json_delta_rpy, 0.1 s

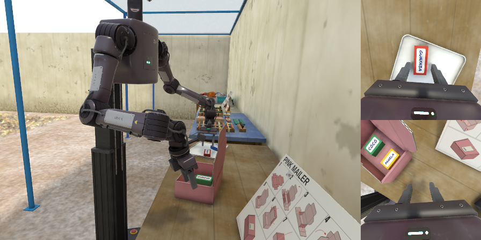R 415 -291 152, 23 28 -93, 69 -73 -5, 45. L 356 429 71, 1 -18 -98, -100 -10 1, 55. Base. Camera 587 -1016 520, -28 94 -19, 96 29 2

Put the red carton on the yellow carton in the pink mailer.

{"left": {"position": {"x": -0.1, "y": -0.3, "z": 0.2}}}
